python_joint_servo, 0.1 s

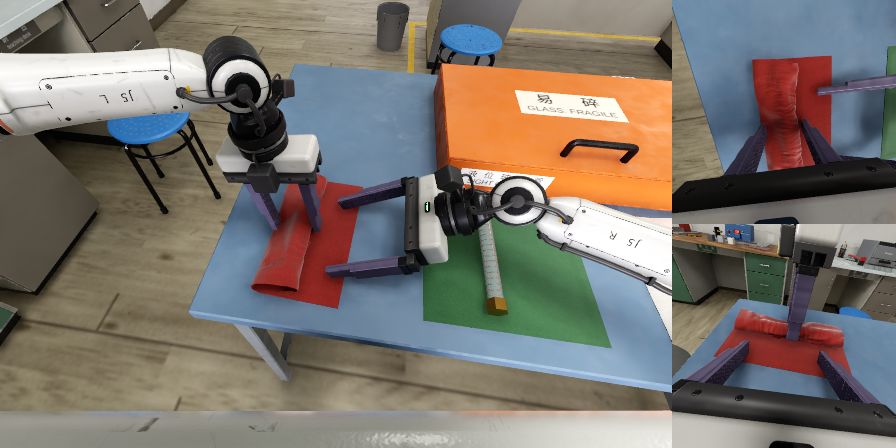R joints 48 50 -71 108 -77 35 -51, 429 -9 19, 13 86 -50, 99 -14 0, 127. L joints 89 29 -96 97 -88 76 59, 454 69 23, -2 -14 -99, -14 -98 14, 64. Torso joints 301. Base. Head 0 55. Camera 142 0 459, 57 0 -82, 0 -100 0
right.servo_j([0.835, 0.871, -1.239, 1.892, -1.342, 0.607, -0.886])
right.gripper.move(0.127)
left.servo_j([1.545, 0.505, -1.682, 1.696, -1.539, 1.331, 1.036])
left.gripper.move(0.064)
torso.move(0.301)
base.move(0.000, 0.000, 0.000)
head.move(-0.001, 0.959)

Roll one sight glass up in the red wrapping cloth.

left.servo_j([1.540, 0.502, -1.685, 1.694, -1.544, 1.326, 1.037])
